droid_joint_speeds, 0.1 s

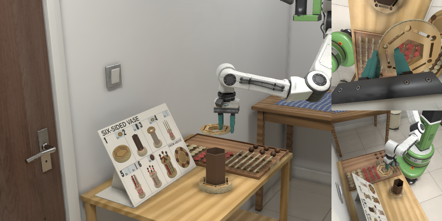R joints -93 54 62 77 -47 -104 104, 647 443 190, 0 0 -100, 96 28 0, 33. Torso joints 548. Base. Camera -40 2018 774, 50 -82 -28, -86 -51 -3

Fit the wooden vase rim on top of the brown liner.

[-0.06, 0.17, -0.14, -0.57, 0.02, 0.23, 0.30, 0.68, 0.008, 0.000, 0.000, 0.00]
